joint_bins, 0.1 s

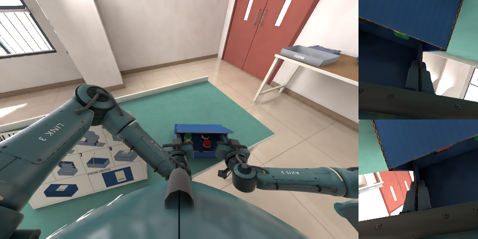R joints 46 55 -96 131 -28 -82 108, 432 -200 119, 93 -6 -36, 11 99 12, 2. L joints 83 1 -130 114 11 -104 141, 434 6 119, 93 2 -36, -7 99 -11, 2. Torso joints 436. Base. Head 0 46. Camera 110 -1 565, 70 0 -72, 0 -100 0

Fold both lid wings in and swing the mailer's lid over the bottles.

128 128 128 128 128 128 128 0 128 128 128 128 128 128 128 0 128 128 128 128 128 128
